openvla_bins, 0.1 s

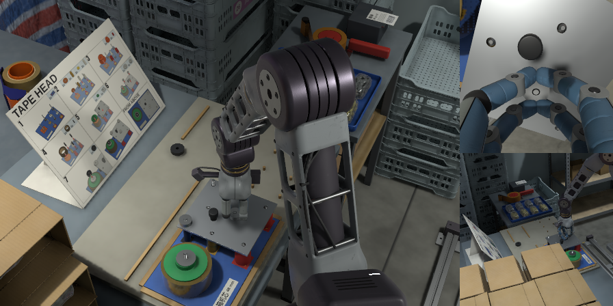R 12 131 1344, 0 68 73, 2 -73 68, 0, tips 19 -6 146, 18 7 146, -18 5 146, -18 -5 145. Base. Camera 1169, 0 -69 -72

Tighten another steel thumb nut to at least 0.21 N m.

128 128 129 129 154 156 0 128 128 128 128 128 128 128 128 128 128 128 128 128 128 128
